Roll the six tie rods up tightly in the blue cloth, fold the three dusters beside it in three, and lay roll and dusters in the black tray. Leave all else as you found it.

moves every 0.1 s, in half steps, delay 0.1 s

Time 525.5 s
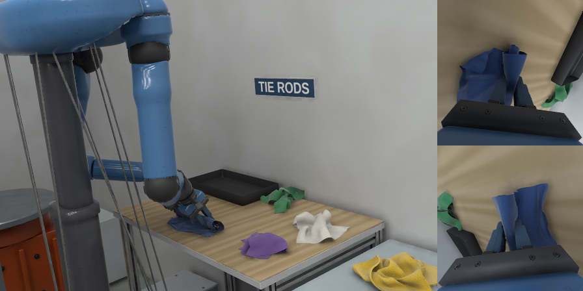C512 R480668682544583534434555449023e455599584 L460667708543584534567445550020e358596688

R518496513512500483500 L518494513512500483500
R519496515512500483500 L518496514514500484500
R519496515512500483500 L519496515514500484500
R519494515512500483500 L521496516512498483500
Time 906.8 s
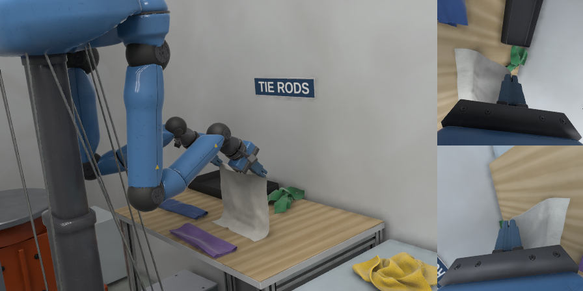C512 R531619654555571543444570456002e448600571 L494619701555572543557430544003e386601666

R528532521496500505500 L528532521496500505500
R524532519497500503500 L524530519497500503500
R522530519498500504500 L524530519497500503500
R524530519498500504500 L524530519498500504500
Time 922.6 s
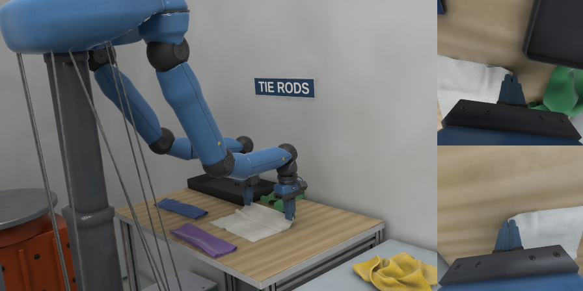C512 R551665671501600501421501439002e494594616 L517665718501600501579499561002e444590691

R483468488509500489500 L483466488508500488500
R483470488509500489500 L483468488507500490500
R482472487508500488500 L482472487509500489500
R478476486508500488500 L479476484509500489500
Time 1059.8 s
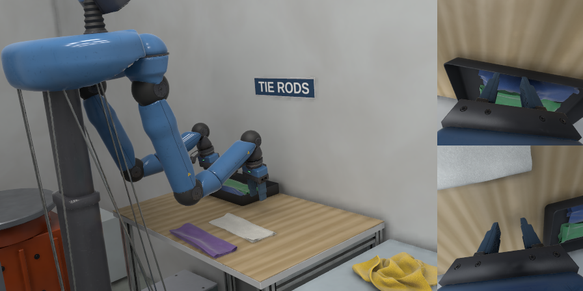C512 R527656706505598518441489580044e466625647 L486656762518598501443509582045e407624729

R495504417499500497500 L509504401500500500500
R496504420 L510504404
R496504420 L508504403
R497506418 L508504403500502500500
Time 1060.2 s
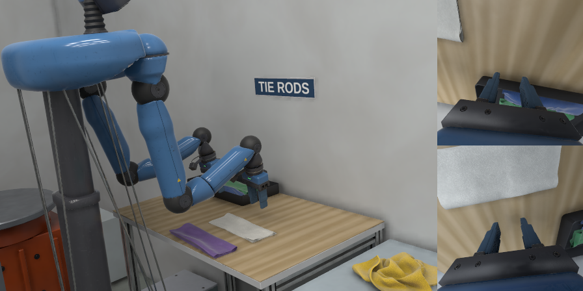C512 R526657690506598518441489580044e458628638 L488657742518598502443509582045e404625722

R495506417 L510504404
R495504417498502499500 L510504404500500500500
R497506422 L508504407
R497514433496500500500 L506512422497500503500
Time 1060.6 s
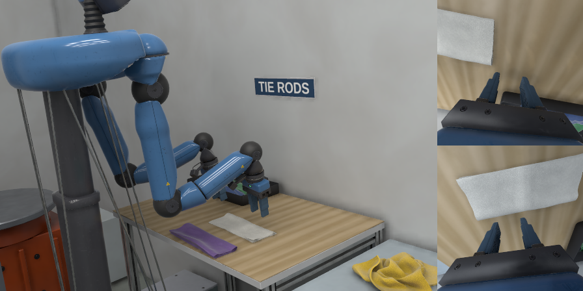C512 R525658669507598518441489580044e451628633 L490658718517598503443508582045e404626717

R498520446494500504500 L503520440495500506500
R498526460491500509500 L501526454491500509500
R497530468487500514500 L498530464488500512500
R497530472487500514500 L499530473490500513500
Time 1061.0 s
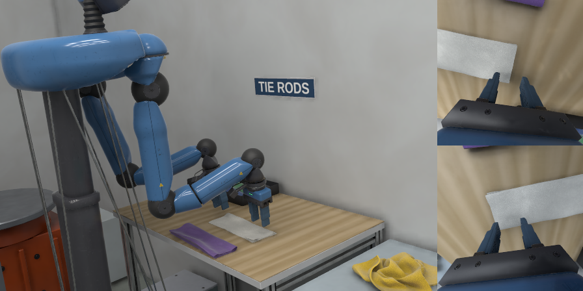C512 R524662657503599514442490581044e448628632 L491662703513599499443508582045e407625714

R497526477491500511500 L496526479491500511500
R498516486495500506500 L497514488
hold
L498500499
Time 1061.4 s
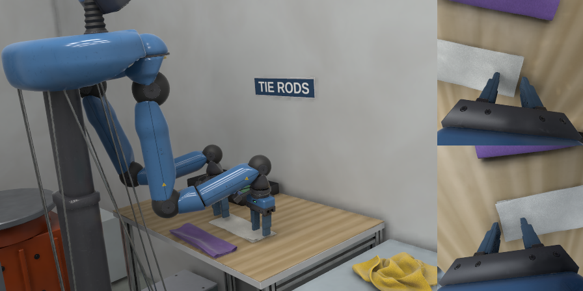C512 R524668652495600507442491581044e451628633 L491668699505600493442509581045e409624713

hold
L500500500
hold
hold
L502498501
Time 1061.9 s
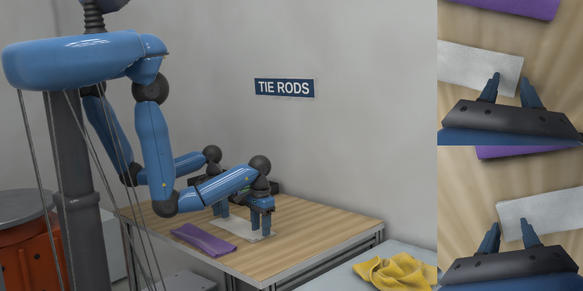C512 R524668652495600507442491581044e451628633 L491668699506600493442509581045e409624713

hold
hold
L500500500499500502500
hold
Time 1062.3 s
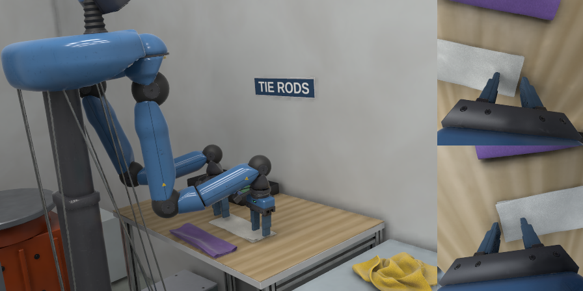C512 R524668652495600507442491581044e451628633 L491668699506600493442509581045e410624713

R500502500500500500504 L500504500500500500503
R501510503 L500510500
R501512503 L500512500
R499510502 L500510500
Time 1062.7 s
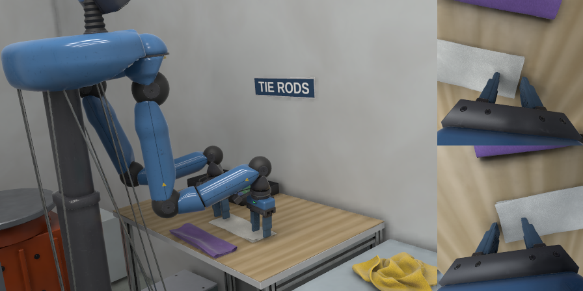C512 R524669652495600507442491581048e451628633 L491669699505600493442509581045e410624713

R499508502 L500508500
R500508500 L500508500
R500508500 L500508500
R500508500 L500508500
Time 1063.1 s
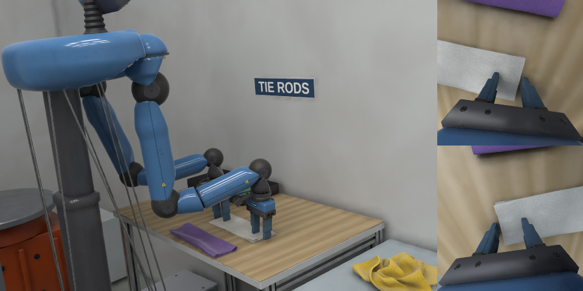C512 R524671652495600507442491581048e450628633 L491671699505600493442509581048e410624713

R500508500 L500508500
hold
hold
R500508500500500500496 L500508500500500500496
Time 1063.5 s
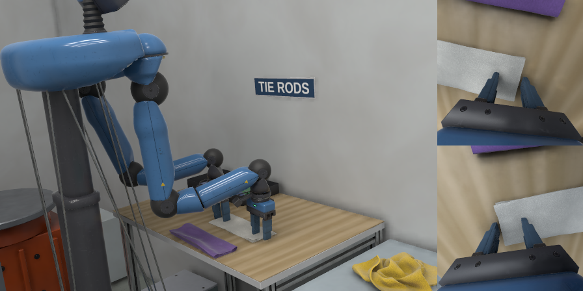C512 R524672652496600507442492581048e450628633 L491672699505600493442509581047e410624713

R499506502500500500492 L500508500500500500491
L501508498
R497506503501500503487 L502506496500500500487
R496506505 L502506495498500499500
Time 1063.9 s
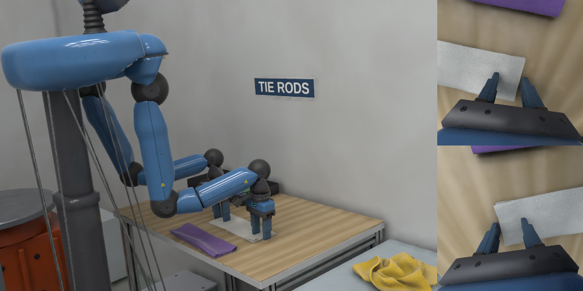C512 R524672652496600506442493581047e450628633 L491672699505600494442508581047e410624713

R495504506504500502495 L506506492496500498495
R495504506 L506506492
R496504505503498503495 L506506492497500497495
R496504505 L506506492495500496500
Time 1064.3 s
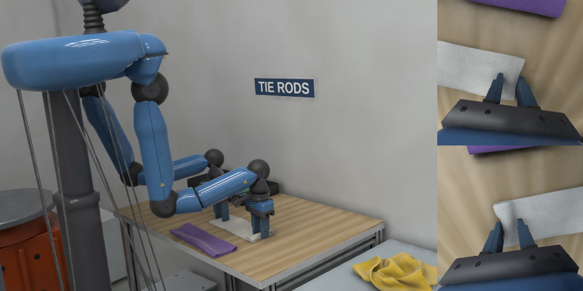C512 R523672653496600507442492581027e449628632 L491672698505600494442508581027e410624713

R496504505503500503495 L506504492495500498494
R496504505505500504500 L506506492495500498500
R498504505505500504496 L506504492495500496495
R498504505
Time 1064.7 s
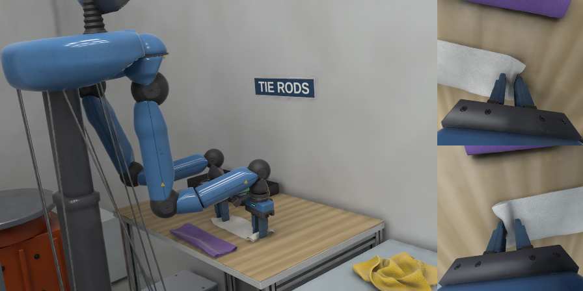C512 R523672654494600508442490581023e450628633 L492672697506599492442510581022e410624713

R496504505505500502495 L505504494495500498495
R495504506506500505500 L505504494495500498500
R496504505505500504495 L504504495495500496496
R495504506505500504500 L504504495495500496500
